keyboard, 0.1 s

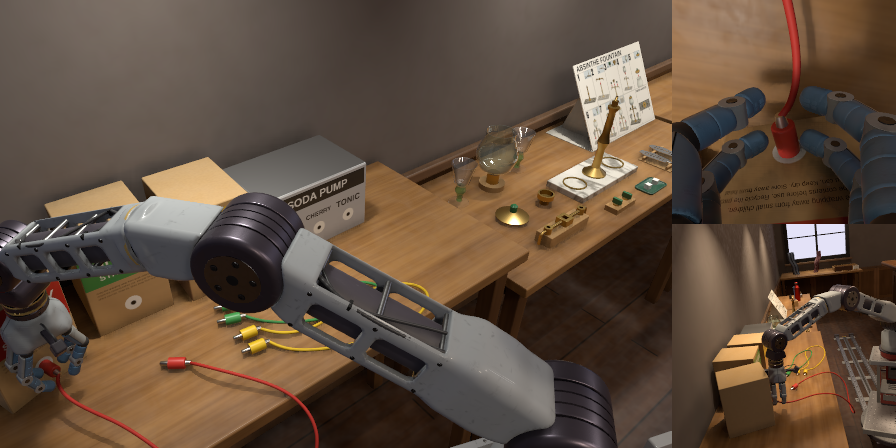R -466 737 613, -5 100 4, -65 0 -76, 24, tips 18 -20 146, 18 19 146, -18 20 146, -18 -21 146. Base. Camera 1682, 0 58 81, 100 0 0

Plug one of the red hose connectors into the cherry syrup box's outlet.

> d13 r11 s1 q2 z12 thumb 0 1 0 index 0 -1 0
